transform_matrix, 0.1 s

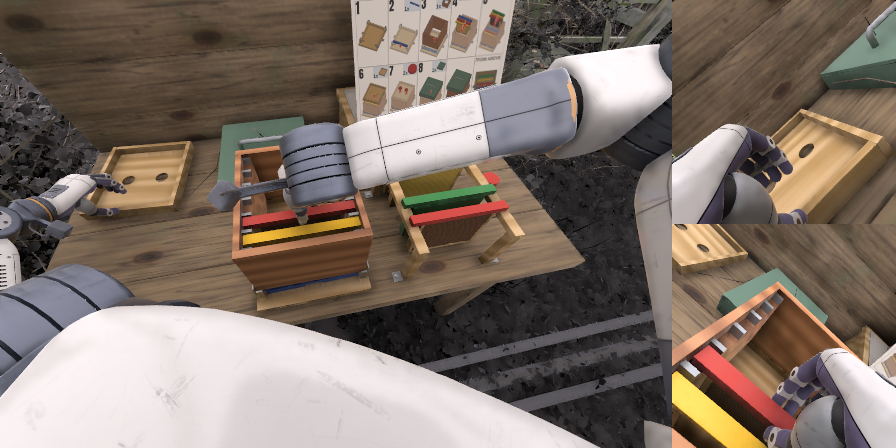R 358 176 191, -3 0 -100, 79 61 -2, 17, tips 15 28 125, 22 61 126, 4 59 126, -13 57 122, -28 55 109. L 318 682 67, 42 7 -91, -89 -14 -43, 37, tips 15 -21 125, 21 -72 125, 4 -73 125, -12 -73 122, -28 -75 110. Base. Head 19 57. Camera 117 23 571, 52 17 -84, 32 -95 0
right matrix: -0.614 0.789 -0.025 0.358 0.789 0.614 0.004 0.176 0.019 -0.018 -1.000 0.191; gripper: 0.017; thumb: 0.015 0.028 0.125; index: 0.022 0.061 0.126; middle: 0.004 0.059 0.126; ring: -0.013 0.057 0.122; little: -0.028 0.055 0.109
left matrix: 0.159 -0.893 0.420 0.318 -0.987 -0.144 0.067 0.682 0.000 -0.425 -0.905 0.067; gripper: 0.037; thumb: 0.015 -0.021 0.125; index: 0.021 -0.072 0.125; middle: 0.004 -0.073 0.125; ring: -0.012 -0.073 0.122; little: -0.028 -0.075 0.110
base: 0.000 0.000 0.000
head: 0.325 0.993

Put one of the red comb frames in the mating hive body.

right matrix: -0.613 0.789 -0.026 0.359 0.790 0.614 0.004 0.176 0.019 -0.018 -1.000 0.191; gripper: 0.025; thumb: 0.015 0.024 0.125; index: 0.022 0.066 0.126; middle: 0.004 0.064 0.126; ring: -0.013 0.062 0.122; little: -0.028 0.061 0.109
left matrix: 0.159 -0.893 0.420 0.319 -0.987 -0.144 0.068 0.682 0.000 -0.426 -0.905 0.067; thumb: 0.015 -0.021 0.124; middle: 0.004 -0.072 0.125
